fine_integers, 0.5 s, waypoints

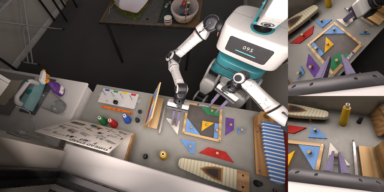R 582 -114 29, 53 23 -82, 39 -92 0, 14. L 360 27 76, 44 -9 -89, -19 -98 0, 42. Base. Camera 848 33 1013, -27 -40 -88, -65 75 -14
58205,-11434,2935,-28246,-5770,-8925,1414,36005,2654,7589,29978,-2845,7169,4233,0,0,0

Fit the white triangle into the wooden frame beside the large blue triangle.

56560,-9387,7335,-28238,-5763,-8930,734,35723,6066,7626,30825,3052,7443,4233,0,-3,-2
